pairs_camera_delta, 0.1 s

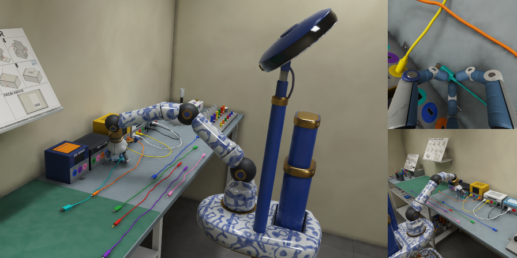R -354 152 1803, -2 71 71, -15 70 -70, 17, tips 0 -17 132, 14 8 133, -14 8 133. Base. Camera 1573, 8 -94 -33

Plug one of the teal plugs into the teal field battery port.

position x=+0 y=+2 z=+0 rotation rx=-0.4 ry=+0.2 rz=-0.5 grip=-8 thumb thumb_x=+0 thumb_y=+3 thumb_z=+0 index index_x=-5 index_y=-2 index_z=+0 middle middle_x=+4 middle_y=-3 middle_z=+0 | base forward=+0 left=+0 turn_left=+0.0
